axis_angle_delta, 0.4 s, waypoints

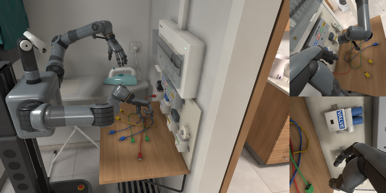R 611 -25 108, 23 -63 -74, 97 14 18, 18, tips 17 23 124, 26 71 125, 6 44 75, -13 40 67. L 450 298 335, 2 7 -100, -60 80 4, 96, tips 17 13 122, 29 -106 123, 6 -107 125, -18 -107 121. Base. Camera 420 -981 815, 15 85 -50, 99 -16 3

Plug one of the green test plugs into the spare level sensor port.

right position: -0.9 -4.5 -3.2; rotation: 0.00 0.06 -1.00 16.3; gripper: 1.7; thumb: 0.0 0.0 0.0; index: 0.0 0.0 0.0; middle: 0.0 0.0 -0.1; ring: 0.0 0.0 0.0
left position: 0.1 0.0 0.0; rotation: 0.04 0.37 0.93 0.6
base: 0.0 0.0 0.0
